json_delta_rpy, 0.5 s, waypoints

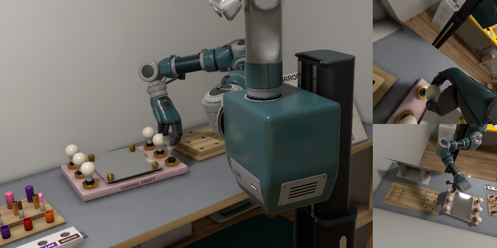R 82 -587 124, 5 -25 -97, -21 94 -25, 37, tips 15 20 125, 24 71 125, 6 73 125, -10 43 56, -22 42 51. Base. Camera 510 845 677, -31 -90 -32, -94 34 -7

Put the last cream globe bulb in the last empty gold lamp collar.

{"arm": {"position": {"x": -0.2, "y": -1.9, "z": -4.1}, "rotation": {"roll": 0.2, "pitch": 0.0, "yaw": -0.1}, "grip": 0.23, "thumb": {"thumb_x": 1.0, "thumb_y": 14.2, "thumb_z": -2.2}, "index": {"index_x": -0.8, "index_y": -6.2, "index_z": -0.7}, "middle": {"middle_x": -0.3, "middle_y": -7.6, "middle_z": -2.0}, "ring": {"ring_x": -0.2, "ring_y": 0.3, "ring_z": -0.4}, "little": {"little_x": 0.7, "little_y": -0.9, "little_z": 0.6}}, "base": {"forward": 0.1, "left": 0.0, "turn_left": 0.0}}
